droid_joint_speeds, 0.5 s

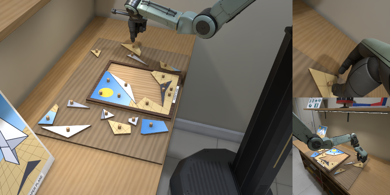R joints 35 27 66 -35 -81 74, 518 -448 82, 0 0 -100, -31 -95 0, 14, tips 19 33 149, 20 80 150, 8 52 90, -13 49 80. Torso joints 765. Base. Camera 624 994 895, -11 -76 -64, -99 7 8

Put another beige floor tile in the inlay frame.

[0.00, 0.02, -0.19, -0.01, 0.13, 0.10, 0.93, 0.000, 0.011, 0.001, 0.000, -0.005, 0.000, 0.000, 0.000, 0.000, 0.000, 0.000, 0.000, 0.000, 0.000, 0.000, 0.000]
